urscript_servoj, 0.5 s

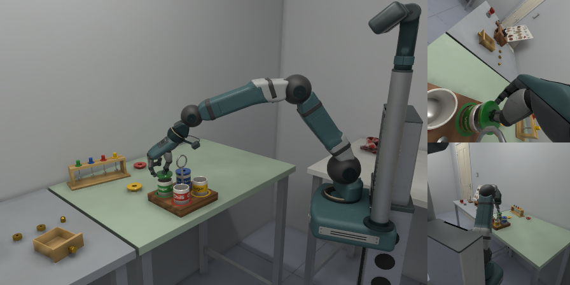R joints -23 27 83 31 -23, 664 254 112, 16 -18 -97, 76 65 0, 6, tips 15 32 124, 16 62 125, 7 44 67. Torso joints 485. Base. Camera 61 1293 614, 34 -89 -31, -93 -36 0
servoj([-0.3959, 0.4778, 1.4413, 0.5354, -0.3951])
rq_move(239)
set_thumb([0.015, 0.032, 0.124])
set_index([0.016, 0.062, 0.125])
set_middle([0.007, 0.044, 0.067])
set_torso([0.485])
set_base([0.000, 0.000, 0.0000])

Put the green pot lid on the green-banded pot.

servoj([-0.3960, 0.4992, 1.4436, 0.5312, -0.4028])
rq_move(255)
set_thumb([0.015, 0.037, 0.123])
set_index([0.016, 0.058, 0.124])
